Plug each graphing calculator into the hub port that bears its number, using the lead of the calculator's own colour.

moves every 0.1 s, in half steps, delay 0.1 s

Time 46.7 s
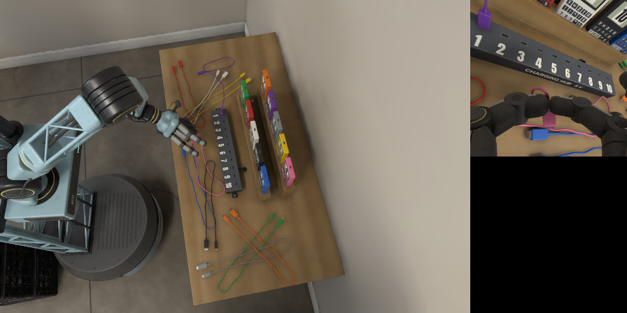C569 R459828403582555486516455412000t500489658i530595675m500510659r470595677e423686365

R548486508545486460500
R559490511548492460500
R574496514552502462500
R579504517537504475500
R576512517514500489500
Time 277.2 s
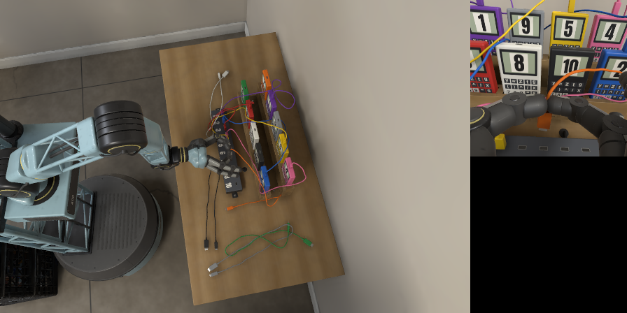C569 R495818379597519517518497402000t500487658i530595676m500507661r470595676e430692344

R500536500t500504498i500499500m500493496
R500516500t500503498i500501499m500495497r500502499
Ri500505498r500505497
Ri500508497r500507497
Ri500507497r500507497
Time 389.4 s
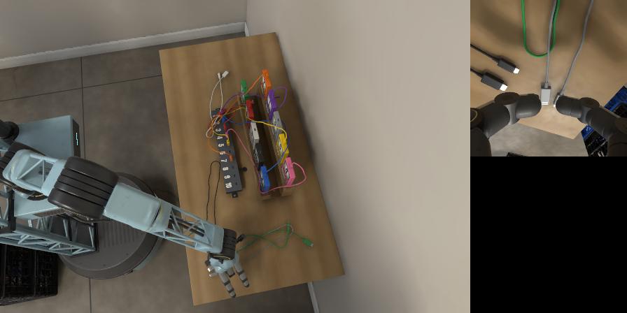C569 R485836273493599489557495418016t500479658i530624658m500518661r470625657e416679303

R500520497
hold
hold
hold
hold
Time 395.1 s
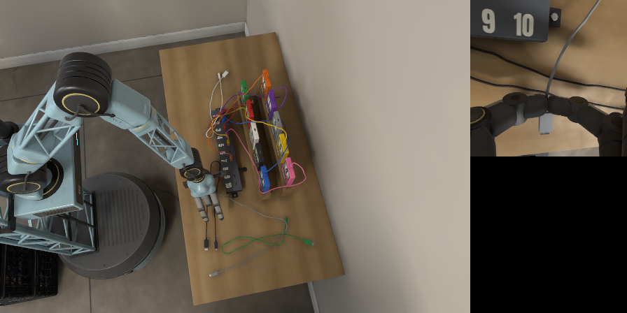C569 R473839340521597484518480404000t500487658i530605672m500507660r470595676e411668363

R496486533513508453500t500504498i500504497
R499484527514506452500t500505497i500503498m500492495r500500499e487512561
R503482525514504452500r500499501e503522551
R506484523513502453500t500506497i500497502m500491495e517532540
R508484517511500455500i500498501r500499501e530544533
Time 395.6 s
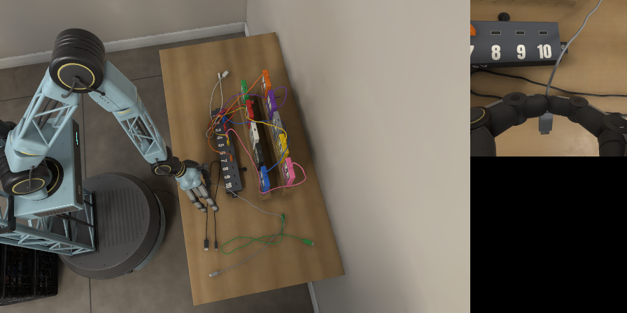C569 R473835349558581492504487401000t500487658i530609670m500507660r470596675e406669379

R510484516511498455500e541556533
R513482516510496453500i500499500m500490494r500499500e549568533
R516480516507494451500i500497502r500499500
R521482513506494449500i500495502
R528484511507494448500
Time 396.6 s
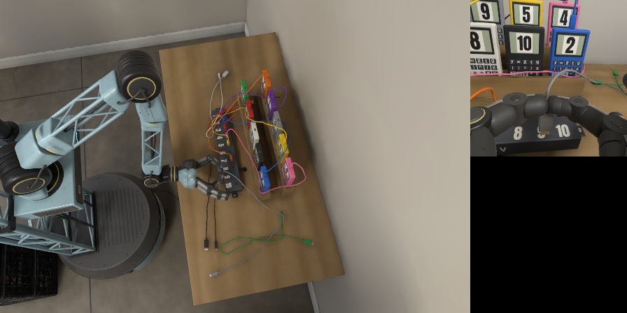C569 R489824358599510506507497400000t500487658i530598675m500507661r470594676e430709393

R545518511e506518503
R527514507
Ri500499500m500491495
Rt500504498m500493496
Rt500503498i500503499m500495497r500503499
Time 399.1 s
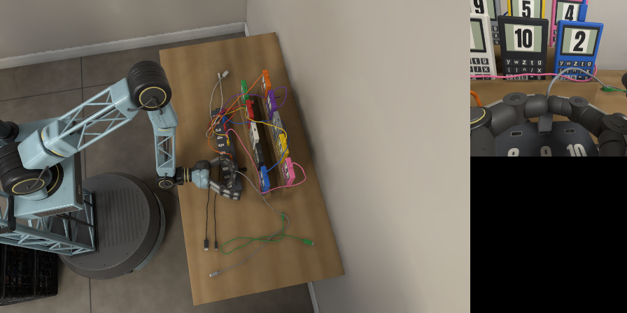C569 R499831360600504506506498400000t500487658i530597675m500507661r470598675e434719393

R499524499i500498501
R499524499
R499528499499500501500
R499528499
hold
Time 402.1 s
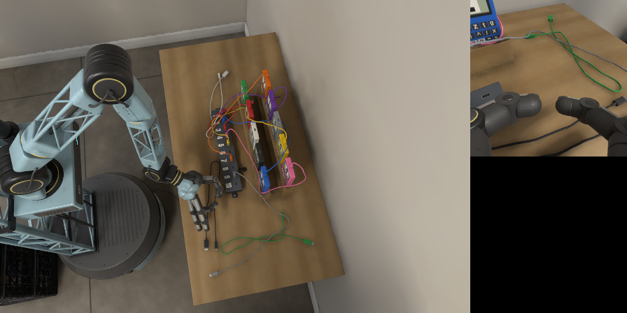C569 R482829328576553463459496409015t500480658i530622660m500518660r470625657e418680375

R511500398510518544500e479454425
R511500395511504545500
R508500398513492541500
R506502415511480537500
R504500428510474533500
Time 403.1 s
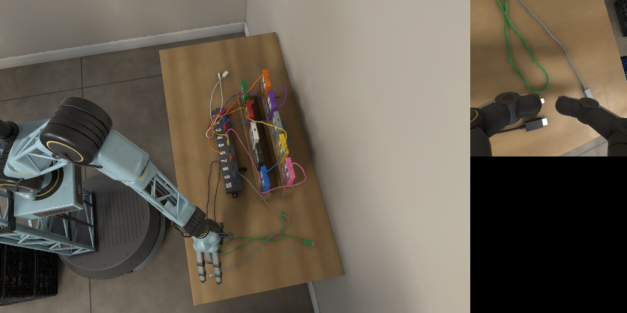C569 R484831284529593480485484403015t500480658i530622660m500518660r470625657e413668329

R508504438504448544500e530542448
R506508438503454545500e540552458
R506516449503466540500e545558472
R507524462501480530500e544556482
R503530475500490517500
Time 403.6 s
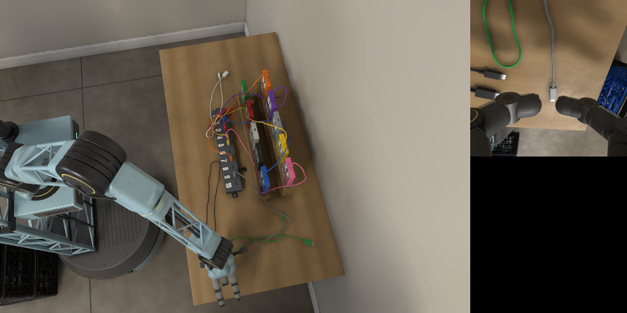C569 R485833268497599490533491406015t500480658i530622660m500518660r470625657e421679316

R500534486
R500524494
hold
hold
R493520501500502500500
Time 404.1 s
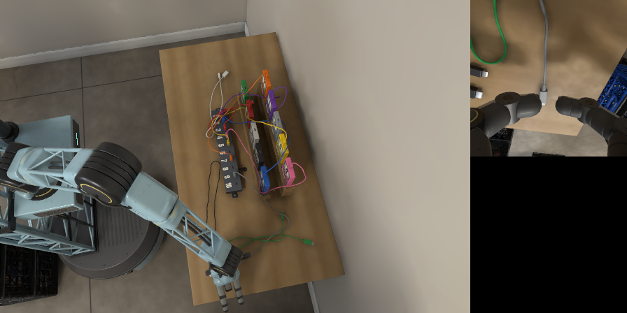C569 R486839264490599490537494407015t500480658i530622660m500518660r470625657e426687314

R490542501500504500500
R493546501
R499534501
R499526501
R500520500
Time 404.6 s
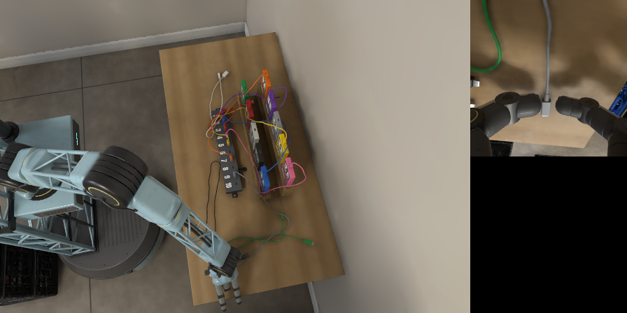C569 R484848264490599490536494407015t500480658i530622660m500518660r470625657e429691313

R500514500
R500508500
hold
hold
Rt500502501i500503497m500496500
Rt500504501m500495500
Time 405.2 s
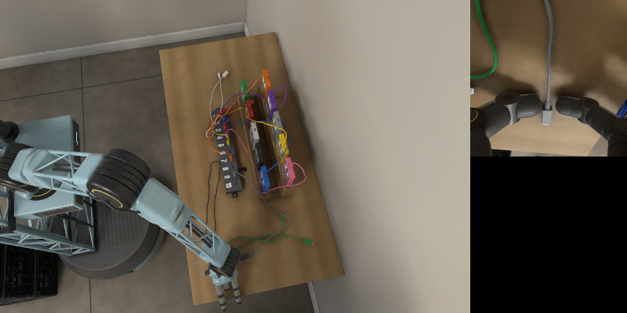C569 R484850264490599490536495407015t500480657i530622660m500518660r470625657e430693312

Rm500495500
Rt500504501m500495500
Rm500495500
Rt500503501m500495500
Rt500503500m500496500
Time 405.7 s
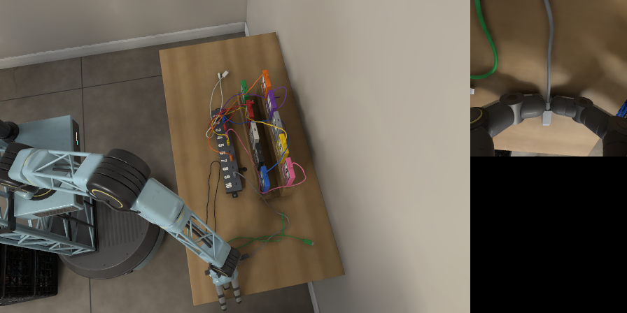C569 R484850264490599490536495407003t500485658i530621660m500511660r470625657e430693312

Rt500504500m500497500
R499500499497500500500t500499500m500498499
R499494499t500501499i500502498m500495497r500497503
R499486501494498497500i500499501r500493506
R499478501490498496500t500503498i500496503m500494497r500493506
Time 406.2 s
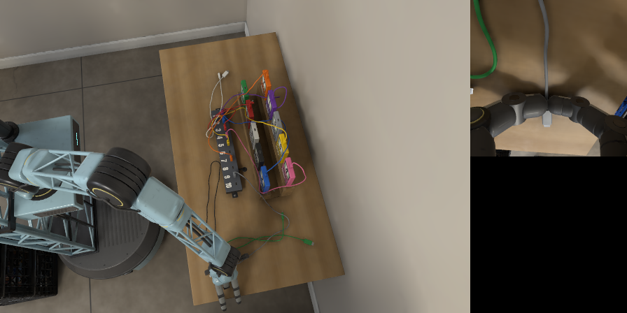C569 R484850264490599489536493407000t500486658i530621661m500508660r470624657e430693313

R500472503486498494500t500502499i500495504m500496498r500492506
R500472503484498496500r500492506
R499480501489498497500i500495504r500493505
Ri500497502r500493504
R499498499497500500500
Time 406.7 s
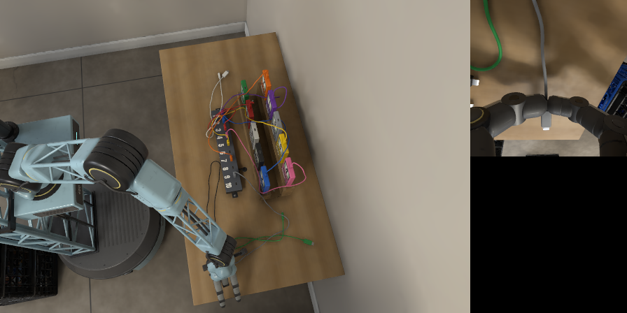C569 R484844264495598479537482409000t500486658i530615666m500507660r470612667e429688323

R500500500i500500499r500496503
hold
Ri500502498r500506496
Ri500503498r500506496
Ri500503498r500506496
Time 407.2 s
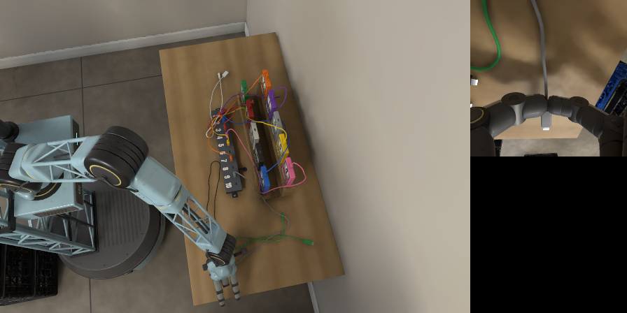C569 R484844264495597478537481409000t500486658i530607671m500507660r470608670e429688324

Ri500503498r500506496
Rr500506496
hold
Rr500502498
hold
hold
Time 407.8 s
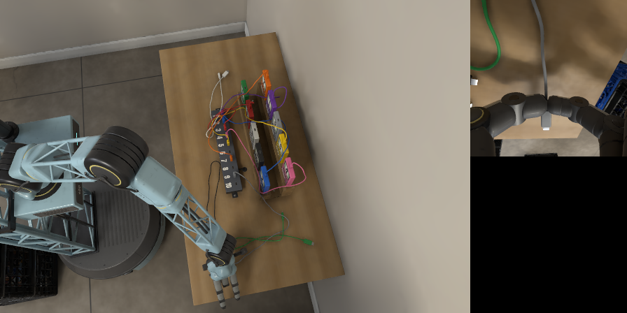C569 R484844264495597477537481409000t500486658i530607671m500507660r470617664e429688324

hold
R514478500
R531452500
R549424499
R562408497
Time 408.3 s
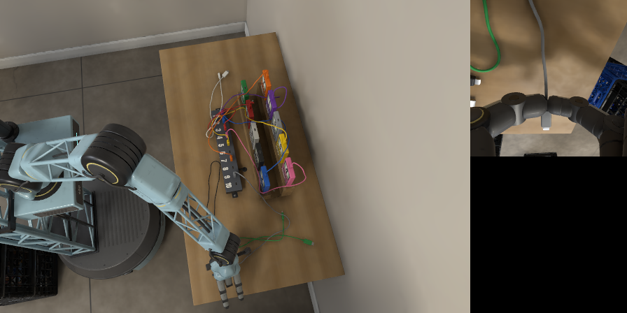C569 R489837264495597478537481409000t500486658i530607671m500507660r470615665e428686325

R569398499
R569398501
R568398503
R568398506
R566396507500500497500
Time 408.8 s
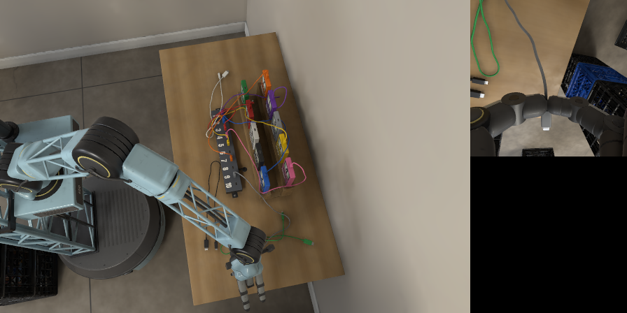C569 R507809264495597478537481409000t500486658i530607671m500507660r470615665e425681327

R565398508e494494494
R564398510500498494500
R565398511499498490500
R562396517500500486500
R559396523500500483500
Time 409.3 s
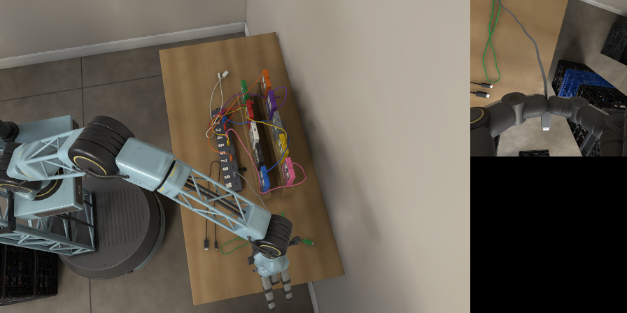C569 R524781267500597477537479409000t500486658i530607671m500507660r470615665e423679327

R555398524500500480500
R552398530500500477500
R547402538500502475500
R542406545500504469500
R535412552501504465500
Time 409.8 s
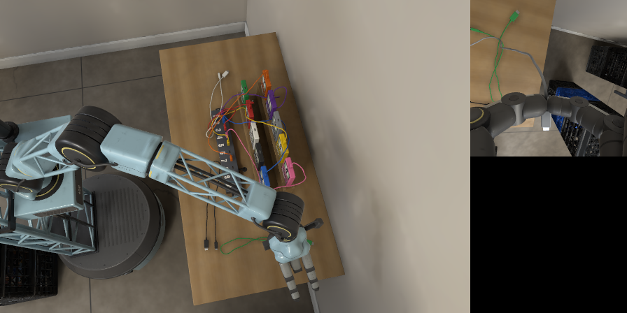C569 R539753275520595477530472409000t500486658i530607671m500507660r470615665e419674330

R527418558503506460500
R521428566503506458500
R517436576504504456500
R514446585506502455500
R511456588506502455500
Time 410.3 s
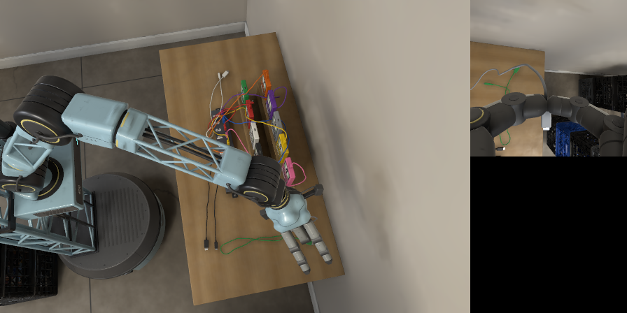C569 R547733293553582477514465407000t500486658i530607671m500507660r470615665e403659339

R510466595508500455500
R507474600510498456500
R503482602511496458500
R500492607514496458500
R499500612513494459500
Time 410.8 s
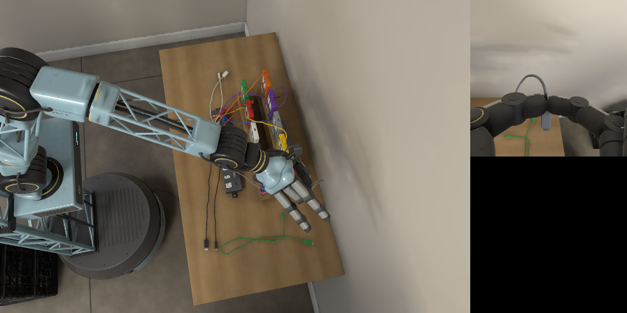C569 R550725323584552485500472404000t500486658i530607671m500507660r470615665e385648351

R499506615513492462500
R496514615514490463500
R496522612516488465500e510508507
R493530612516486467500e524516513
R492540613516486467500
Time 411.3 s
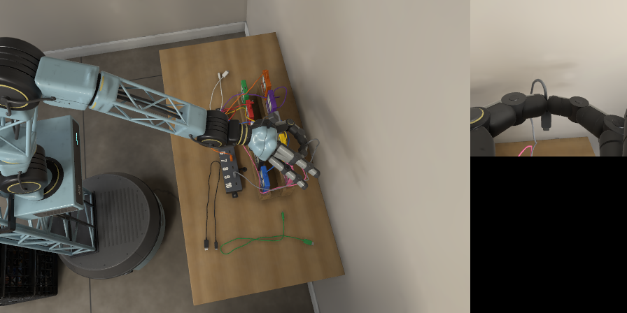C569 R550727350597526496501483402000t500486658i530607671m500507660r470615665e384649355

R492552607516486470500
R490564603514486472500
R489574596514486475500
R486584591513486479500
R486594582511488483500
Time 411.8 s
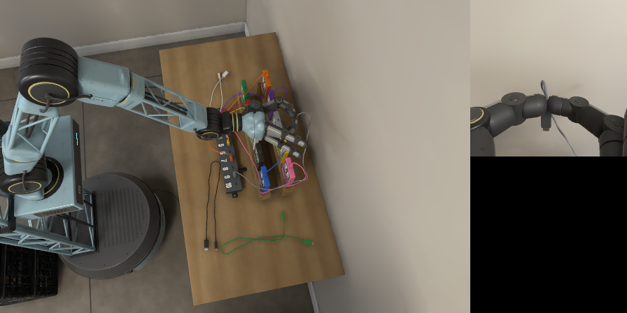C569 R547743379600500510510494401000t500486658i530607671m500507660r470615665e397657362

R486598574507490487500e571570545
R484604566504494493500e562570551
R483604559
R484592547
R487576535
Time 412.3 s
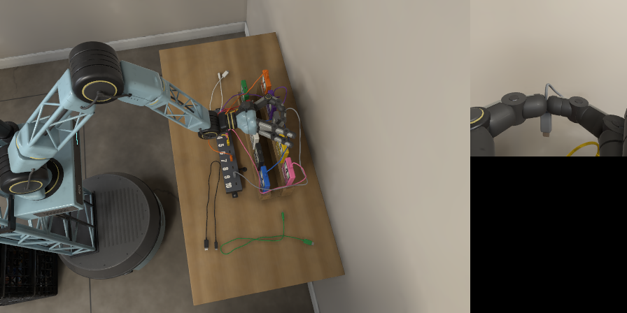C569 R543769398599492515515498401000t500486658i530607671m500507660r470615665e414675373

R489556523
R493540513
R496520507
Rr500502498
hold
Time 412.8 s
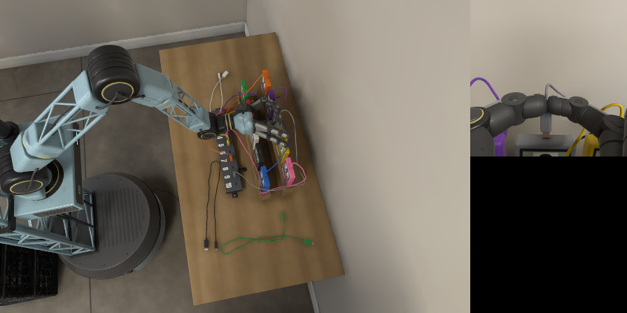C569 R541781402599492515515498401000t500486658i530607671m500507660r470616665e421684378

hold
Rr500502498
hold
Rr500502498
hold
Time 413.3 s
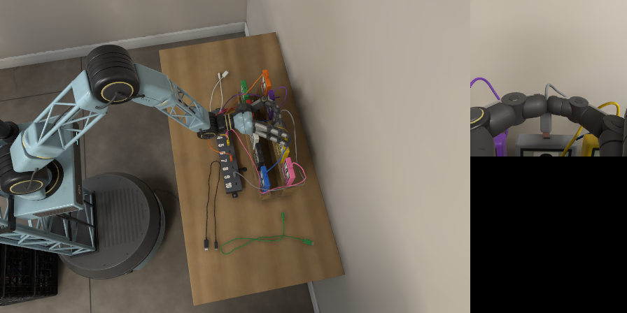C569 R541781402599492515515498401000t500486658i530607671m500507660r470613667e421684379

hold
R507500496499504499500
R516502487492512497500
R525504483492518497500r500503498
R533504484493520499500r500503498
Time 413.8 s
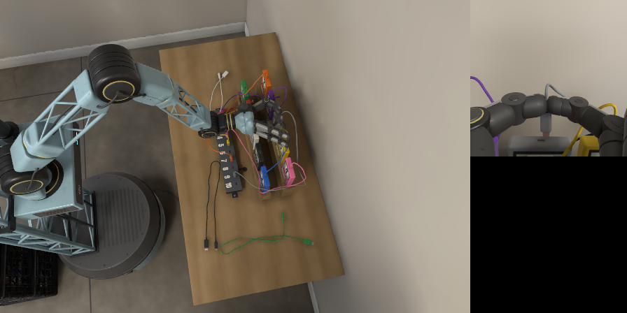C569 R543781401599492509509494401000t500486658i530607671m500507660r470611668e421685380

R530508487496516499500r500502498
R521512496499510499500r500502498
R510516499
R501518499r500506496
R497512497500500503500e499504507
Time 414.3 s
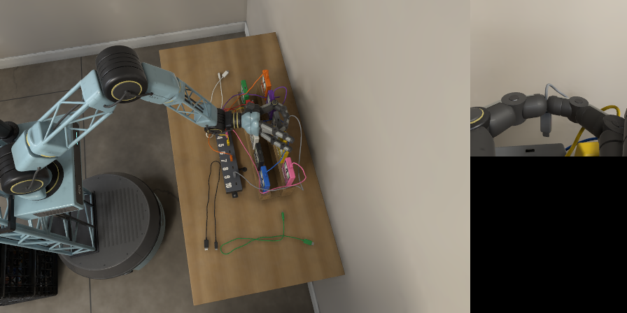C569 R549784398600491500499491400000t500486658i530607671m500507660r470614666e424691383

R493504499500498506500
R489498500501496513500
R489496497503494520500
R490494496501492524500
R492494497500488528500
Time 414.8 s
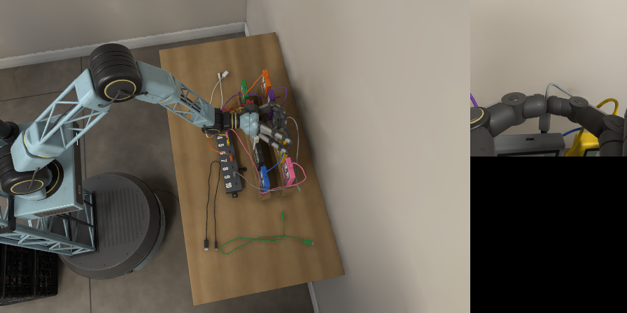C569 R546785398600504504504493400000t500486658i530607671m500506660r470618663e420684380

R493496496499488530500
R493496496497488528500
R493496499496488527500r500502498
R494498497494490523500
R496498496497492514500
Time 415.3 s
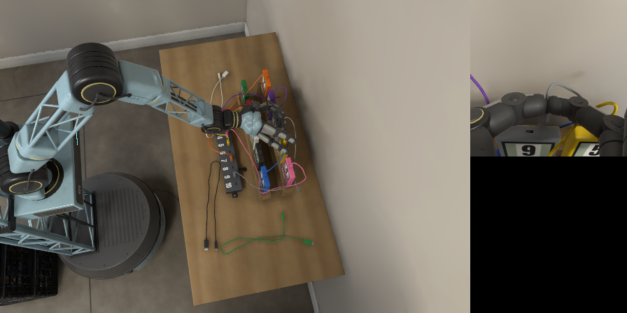C569 R545785398596526513515493401000t500486658i530607671m500507660r470619662e414674372

R499500499499494507500r500505496
R500496500500496503500r500505495
R501488501
R497482506
R490480513
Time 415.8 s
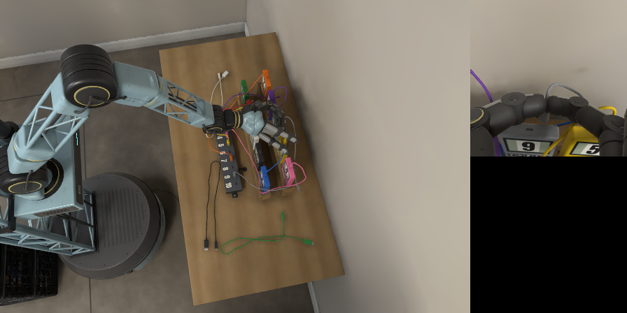C569 R545783398594531516519493402000t500486658i530607671m500507660r470621660e412671368

R483486520r500502498
R482494521
R484500516r500502498
Rr500502498
Rr500502498
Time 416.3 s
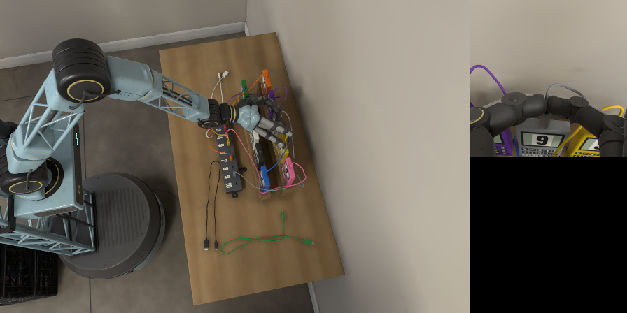C569 R541781402594531516519493402000t500486658i530607671m500507660r470618663e409669370

Rr500502498
hold
hold
R501498499500508500500
R503498494500522497500
R504498493501530496500
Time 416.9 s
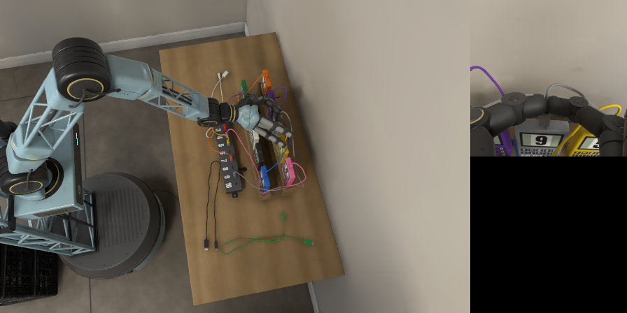C569 R541781401594531512515494401000t500486658i530607671m500507660r470614666e408669371

R506500494501534496500e487518569
R506500492500534494500
R504500493499534496500
R506500492499536496500
R506500492500536494500
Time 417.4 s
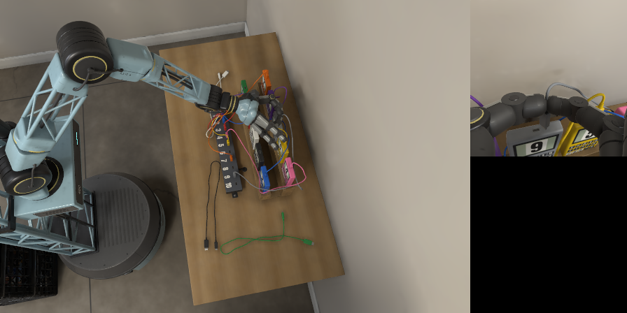C569 R543781399595526481482495402000t500486658i530607671m500507660r470614666e406675390

R504502493500536494500
R506500492499536496500
R504500493499534496500
R504500496499534496500
R504500501499534496500
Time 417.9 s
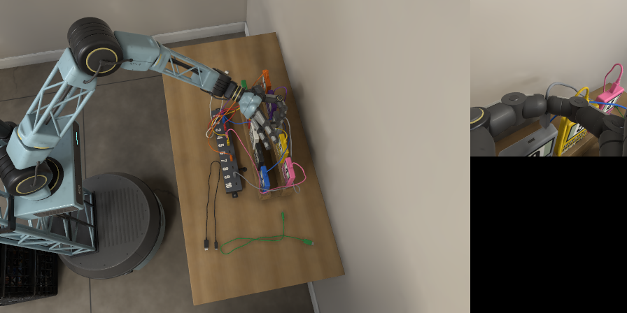C569 R544781396587523456455496411000t500486658i530607671m500507660r470614666e408682398

R504500504499534496500
R503500503499526496500
hold
hold
R499498499500500500500
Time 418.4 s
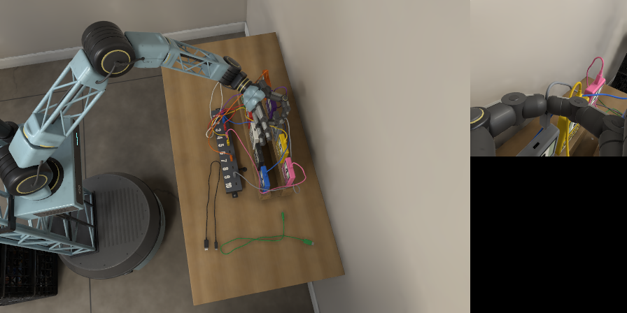C569 R544781397576521438438497422000t500486658i530607671m500507660r470614666e412691404

R500500500
hold
hold
R500498497500492497500
R500500497497480494500
R496502496496472493500
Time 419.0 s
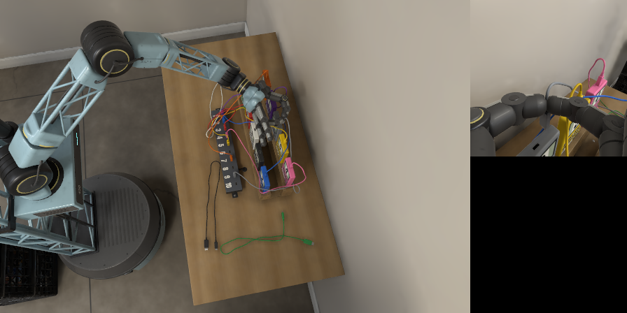C569 R544781396579519441441497419000t500486658i530607671m500507660r470614666e412690403

R494504497497470494500e479478501
R493502499499470493500
R493502499499470493500
R494506497499470493500
R494504497500470492500
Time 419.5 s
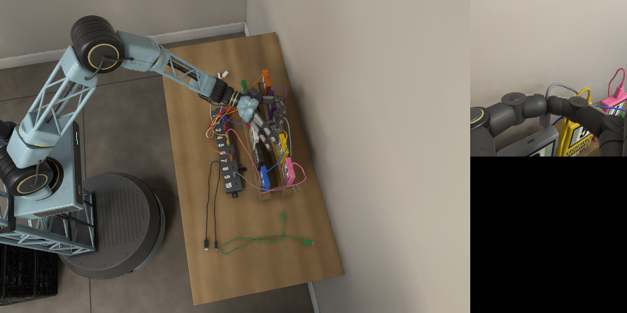C569 R543782397593513465465498406000t500486658i530607671m500507660r470614666e407685403

R494504500500470492500
R494506500500470492500
R497508500500476494500
R499506499
hold
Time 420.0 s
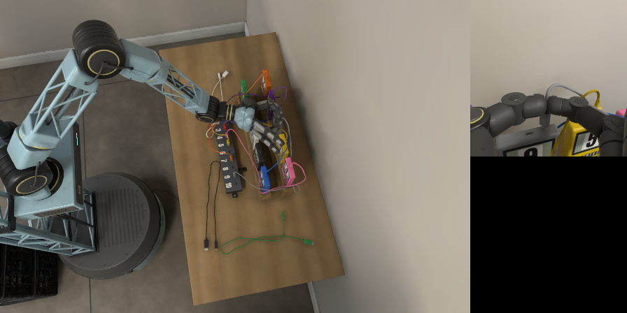C569 R542783397599506488488499401000t500486658i530607671m500507660r470614666e409683397

hold
hold
hold
hold
R500502500
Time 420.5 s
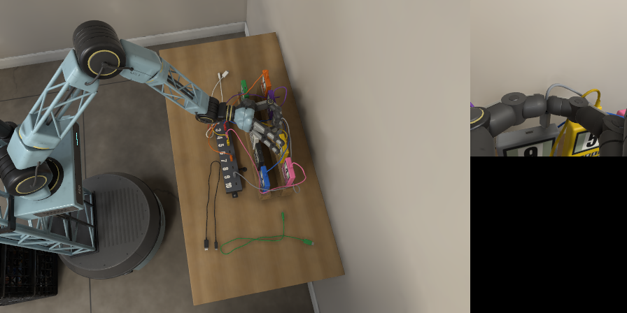C569 R542783397599506488488499401000t500486658i530607671m500507660r470614666e410683397

hold
R500502500500506500500
R500502500500512500500
R500502503499520501500
R500502503500526503500r500502498
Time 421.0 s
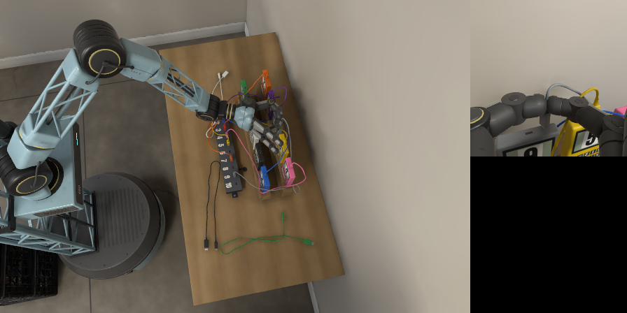C569 R542783396598506480480498402000t500486658i530607671m500507660r470614666e409685400

R500502503501530501500
R500504503501532501500r500502498
R499504504500534503500r500502498
R499502504500532503500r500503498
R500502503499520501500r500503498e501520521
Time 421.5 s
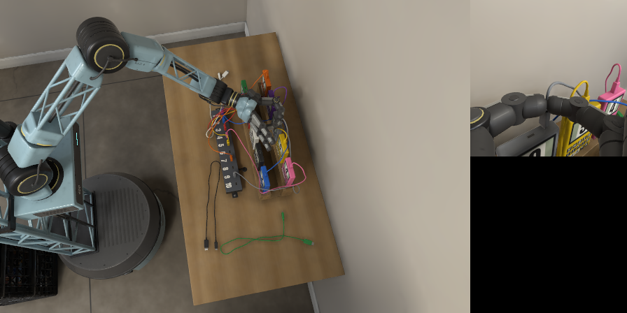C569 R542784397589508456456499410000t500486658i530607671m500507660r470609669e409689405

R500502500500508500500
hold
hold
hold
R499490501
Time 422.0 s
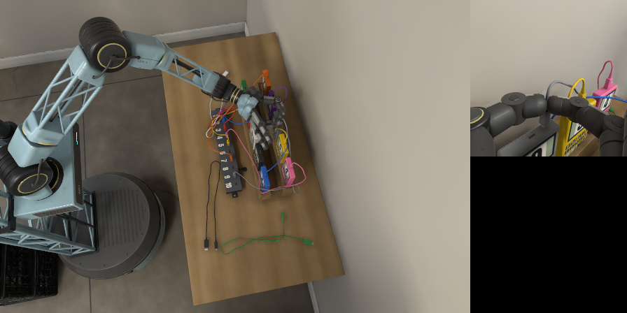C569 R542784397586509451450499413000t500486658i530607671m500507660r470613667e409692408

R497478503499498501500
R499462504499488501500r500502498
R499456504500480500500
R499472501500486500500
R499492501500494500500r500505496
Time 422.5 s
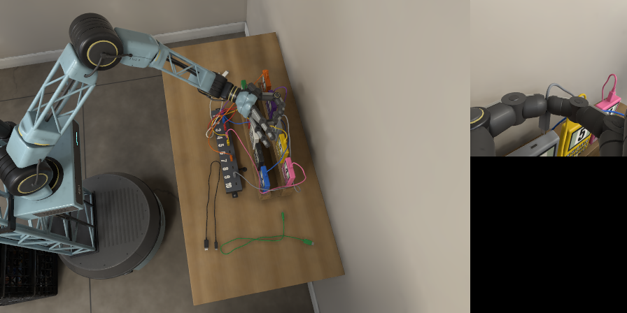C569 R541776398591509459459498409000t500486658i530607671m500507660r470614666e406685405

Rr500506496
Rr500505496
hold
hold
hold
Rr500494504
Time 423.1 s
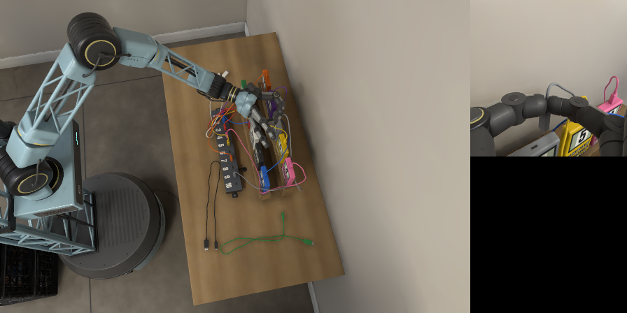C569 R541776398591509460460498408000t500486658i530607671m500507660r470620661e405684404

hold
Rr500494504
Rr500494504
Rr500494504
Rr500494504
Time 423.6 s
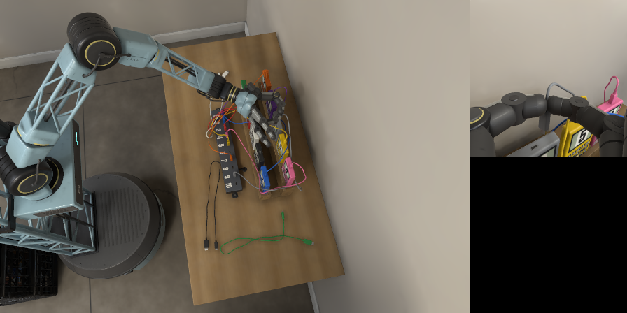C569 R541776398591509460460498408000t500486658i530607671m500507660r470611667e405684404

Rr500494504
Rr500494504
Rr500494503
Rr500494503
hold
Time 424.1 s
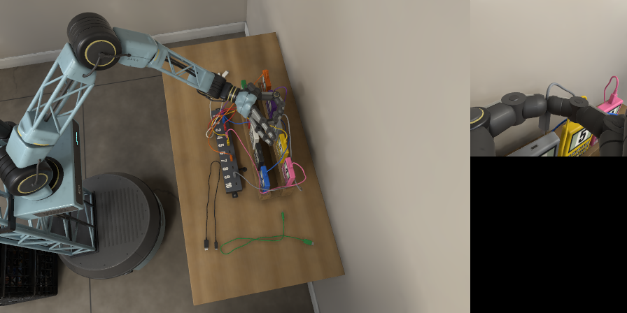C569 R541776398591509460460498408000t500486658i530607671m500507660r470602672e405684404

hold
R500494500500486500500
R500488500500472500500
R499486496500466500500
R500488500500464500500
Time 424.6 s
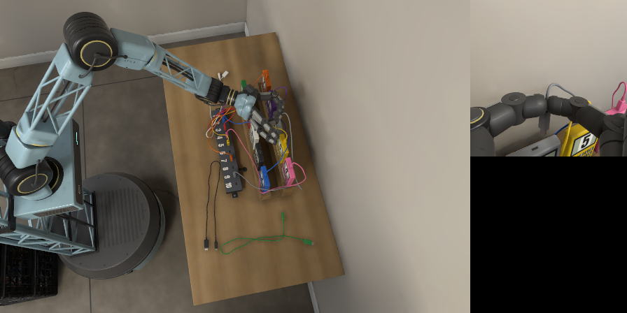C569 R542775398596508472472498404000t500486658i530607671m500507660r470600674e404681402

R501490501500464500500
R500488500500464500500
R500490497499464501500
R500490500499464501500
R501488501500464500500
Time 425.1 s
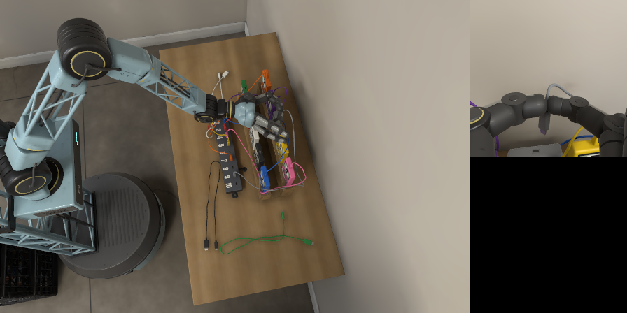C569 R542772399600508503503497400000t500486658i530607671m500507660r470600674e405674390

R500488500500464500500e513486448
R500492500500464500500e516492451
R501498501500464500500
R503500500500464500500
R500500500500464500500
